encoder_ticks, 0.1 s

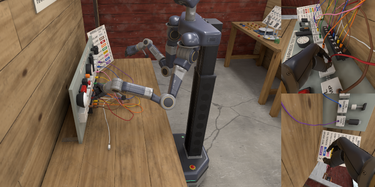R joints 5 7 46 114 24 -67 -94, 423 -487 972, 32 -69 -64, 90 43 0, 13, tips 15 27 125, 15 66 125, 6 44 74, -10 41 66, -21 40 59. L joints 42 41 -46 77 67 -60 -107, 644 201 972, 77 2 -64, -2 100 0, 0, tips 15 -36 124, 16 -58 125, 6 -44 70, -10 -40 62, -21 -39 56. Torso joints 635. Base. Camera 424 1415 1733, -5 -85 -52, -100 6 0
2100,2127,2570,3345,2325,1283,976,13,15,27,125,15,66,125,6,44,74,-10,41,66,-21,40,59,2527,2513,1522,2926,2815,1371,828,0,15,-36,124,16,-58,125,6,-44,70,-10,-40,62,-21,-39,56,635,0,0,2048

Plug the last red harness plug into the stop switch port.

2099,2128,2569,3344,2324,1283,976,12,15,27,124,15,65,125,6,44,74,-10,41,66,-22,40,58,2518,2524,1526,2909,2822,1374,824,0,20,-68,107,23,-26,108,6,-44,67,-10,-40,59,-21,-40,55,635,0,0,2048
